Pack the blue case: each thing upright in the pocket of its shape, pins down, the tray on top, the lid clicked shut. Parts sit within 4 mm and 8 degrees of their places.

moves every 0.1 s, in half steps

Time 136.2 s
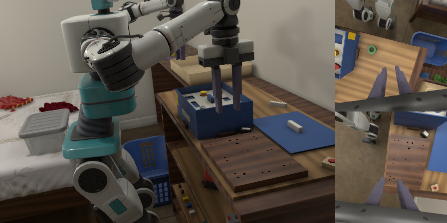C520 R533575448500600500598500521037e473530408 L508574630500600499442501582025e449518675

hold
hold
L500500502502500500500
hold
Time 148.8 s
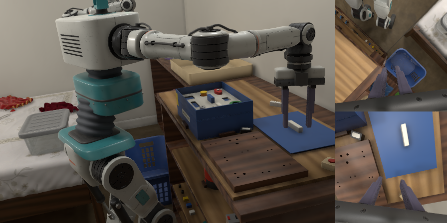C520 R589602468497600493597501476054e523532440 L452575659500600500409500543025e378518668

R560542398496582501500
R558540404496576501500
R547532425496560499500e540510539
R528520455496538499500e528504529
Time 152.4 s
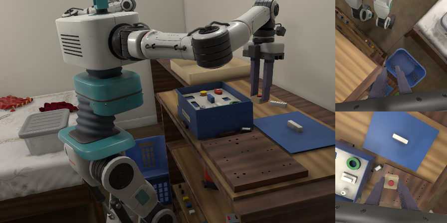C520 R564584496492600494547498412039e525531441 L452575659500600500409500543025e378518668

R422502604503510503500
R422502604501510503500e542496544 Le498500499
R422502604501512503500e547492554
R422500604501512503500e552494564
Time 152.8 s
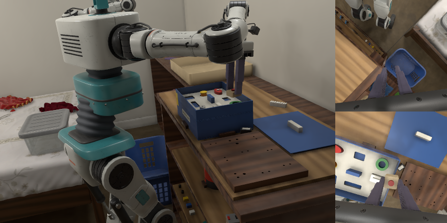C520 R548585518492600495539499408039e534530450 L452575659500600500409500542025e378518668

R420502604501512503500e554498578
R422502604501512503500e552492588
R423502602501512503500
R423500602502512501500
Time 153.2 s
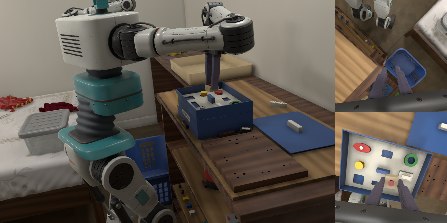C520 R531585540491599496531499405039e545529469 L452575659500600500409500543025e378518668

R423502602502512501500
R427512596501510503500
R435526585501508503500
R457546559502506501500
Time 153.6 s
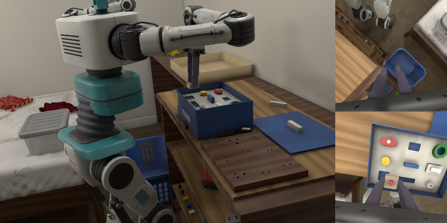C520 R515587561490599496523499403039e551529494 L452575659500600500409500542025e378518668

R476560532502504501500
R492550512
R499530502
R500514500
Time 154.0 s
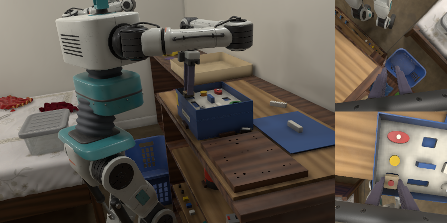C520 R512597565490599497522499402039e551534499 L452575659500600500409500543025e378518668

hold
hold
hold
R500502500
R499506497
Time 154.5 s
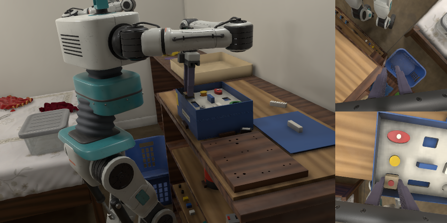C520 R512598565490599497522500402039e551534499 L452575659500600500409500542025e378518668

R499510497
R500510500
R502510501
R500510500
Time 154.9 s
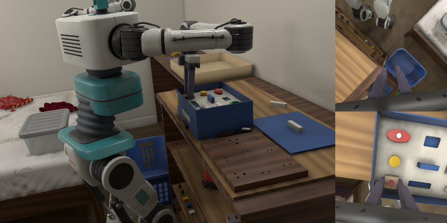C520 R512601565490599497522500402039e551535499 L452575659500600500409500542025e378518668

R500508500
hold
hold
R500500500
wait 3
R500500500500500500510
R500500500500500500507
hold
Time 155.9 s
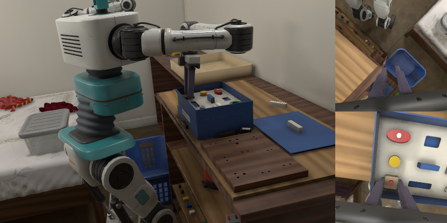C520 R512601565490599497522500402039e551536498 L452575659500600500409500542025e378518668

hold
hold
hold
R500496500
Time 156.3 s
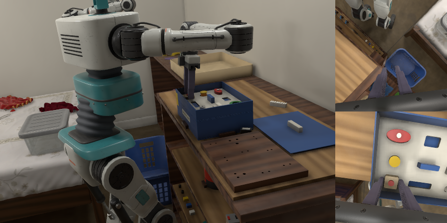C520 R512601565490599497522500402046e551536498 L452575659500600500409500543025e378518668

R500486500
R500468500
R504444501500498500500
R519438500500488500489
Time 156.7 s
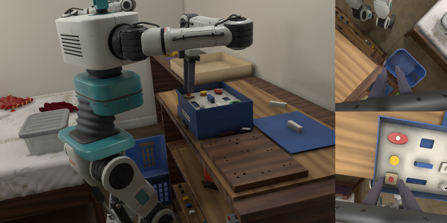C520 R513592565490599498523500403046e551532499 L452575659500600500409500543025e378518668

R548460502499466502500
R581484504497444503486
R608496505497426503500
R623500506497416501500
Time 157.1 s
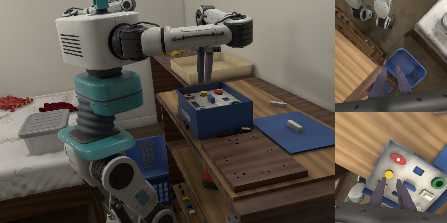C520 R532588566490599491564500423032e551531498 L452575659500600500409500543025e378518668

R628500504497412501500
R628502504497412501500e499478521
R631502507498412499500e498468529
R633506507496412499500
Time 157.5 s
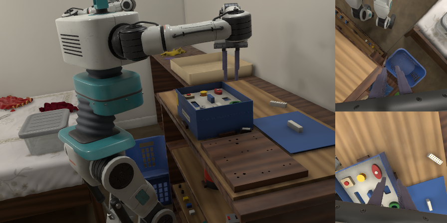C520 R560588567496599484598501478032e551528502 L452575659500600500409500542025e378518668

R632522509496412499500
R632542509497412497500
R632566509498412495500
R630582509498414495500
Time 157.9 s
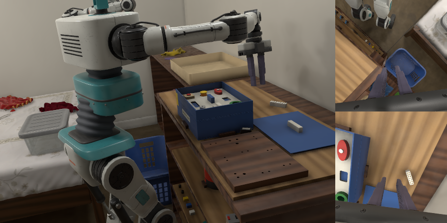C520 R588599568506598482591502542032e550530512 L452575659500600500409500543025e378518668

R621586510498420495500
R599574508498434493500
R561548506500458494500
R530524504501480496500
